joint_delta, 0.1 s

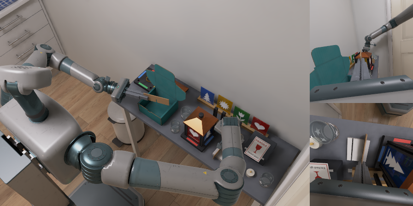R joints 77 63 -100 93 78 -55 37, 635 -446 47, 24 8 -97, 4 100 9, 2. L joints 58 45 -97 119 87 16 148, 520 -34 204, 33 -94 -1, -94 -33 0, 2. Torso joints 768. Base. Camera -80 -713 1405, 40 42 -81, 64 -76 -7

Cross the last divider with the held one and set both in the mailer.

R509505503507505489499498 L500500500500499501501498 B500500500
